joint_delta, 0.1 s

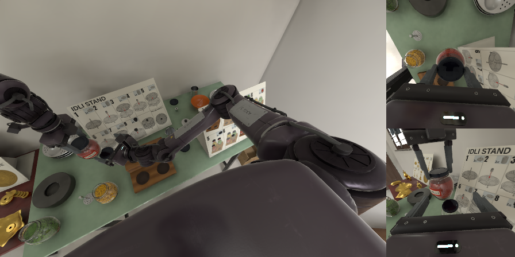R joints 70 14 -118 95 31 -37 -107, 507 185 966, 68 69 -24, 71 -70 -2, 110. L joints 110 41 -120 85 -74 17 25, 550 272 1004, 0 -1 -100, 96 -29 0, 65. Torso joints 779. Base. Head -27 56. Camera 121 -30 1478, 49 -26 -83, -46 -89 0

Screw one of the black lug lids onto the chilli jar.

R480446494460539491470500 L501500501501499500501490 B500500500
